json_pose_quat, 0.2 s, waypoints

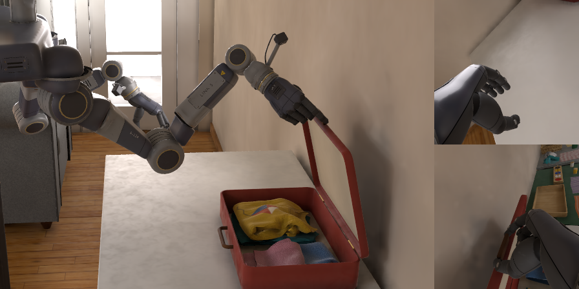R 655 -364 356, 78 -21 -60, -26 -97 0, 29, tips 16 16 124, 16 75 125, 6 45 63, -10 43 56, -22 42 51. L 427 265 122, 0 0 -100, -92 40 0, 50, tips 14 -15 124, 21 -79 125, 4 -80 125, -13 -79 121, -28 -82 109. Base. Camera -180 -1695 858, 37 86 -35, 92 -39 2
{"right": {"position": [0.655, -0.364, 0.356], "rotation": [0.060, 0.886, -0.115, 0.445], "gripper": 0.029, "thumb": [0.016, 0.016, 0.124], "index": [0.016, 0.075, 0.125], "middle": [0.006, 0.045, 0.063], "ring": [-0.010, 0.043, 0.056], "little": [-0.022, 0.042, 0.051]}, "left": {"position": [0.427, 0.265, 0.122], "rotation": [0.001, 0.546, -0.838, 0.001], "gripper": 0.050, "thumb": [0.014, -0.015, 0.124], "index": [0.021, -0.079, 0.125], "middle": [0.004, -0.080, 0.125], "ring": [-0.013, -0.079, 0.121], "little": [-0.028, -0.082, 0.109]}, "base": [0.000, 0.000, 0.000]}

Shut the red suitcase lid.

{"right": {"position": [0.634, -0.359, 0.350], "rotation": [0.060, 0.885, -0.116, 0.448], "gripper": 0.013, "thumb": [0.018, 0.046, 0.116], "index": [0.018, 0.047, 0.117], "little": [-0.021, 0.042, 0.051]}, "left": {"position": [0.427, 0.265, 0.123], "rotation": [0.000, 0.546, -0.838, 0.000], "thumb": [0.015, -0.015, 0.124], "index": [0.021, -0.080, 0.125], "ring": [-0.013, -0.080, 0.121], "little": [-0.028, -0.081, 0.109]}}
